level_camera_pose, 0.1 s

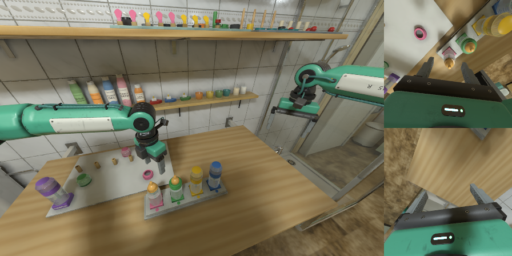R 376 291 427, 0 100 0, -87 0 49, 110. L -142 387 328, 0 100 0, 81 0 -59, 71. Base. Camera 1460, 0 55 83, 100 0 0
R594573357500600500413500549110 L464597332500600500581500441071 B500500500

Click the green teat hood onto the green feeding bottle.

L452600334500600500588500452071
